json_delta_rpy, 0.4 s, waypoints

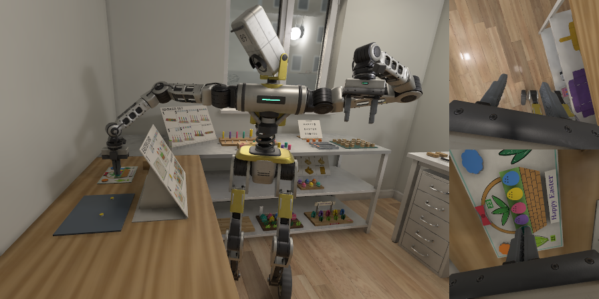R 155 -704 34, 0 0 -100, -33 94 0, 3. L 346 269 384, 34 -6 -94, -17 -99 0, 60. Base. Camera 1161 -46 495, -95 -13 -29, -15 99 4

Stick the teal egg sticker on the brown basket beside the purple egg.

{"right": {"position": {"x": 0.0, "y": 0.0, "z": -10.0}, "grip": 0.06}, "left": {"position": {"x": 0.9, "y": 0.5, "z": 0.0}}}
